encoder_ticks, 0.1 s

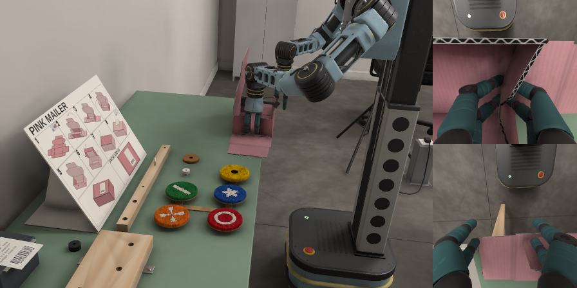R joints 13 45 -51 122 37 -92 -30, 310 -166 789, 0 -1 -100, 4 100 -1, 90, tips 19 -53 131, 19 53 131, -19 53 131, -19 -53 131. L joints 42 36 -72 99 50 -82 -33, 412 131 777, 2 0 -100, 4 100 0, 0, tips 17 5 130, 19 -8 130, -19 -8 130, -19 7 130. Torso joints 735. Base. Camera 358 1616 1432, 11 -89 -44, -99 -14 3
2194,2557,1462,3439,2469,998,1709,90,19,-53,131,19,53,131,-19,53,131,-19,-53,131,2525,2462,1225,3172,2620,1112,1670,0,17,5,130,19,-8,130,-19,-8,130,-19,7,130,735,0,0,2048

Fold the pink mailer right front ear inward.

2267,2475,1459,3336,2486,973,1673,90,19,-53,131,19,53,131,-19,53,131,-19,-53,131,2518,2459,1220,3162,2612,1126,1669,0,19,-5,126,19,8,123,-19,6,123,-19,-7,123,734,0,0,2048
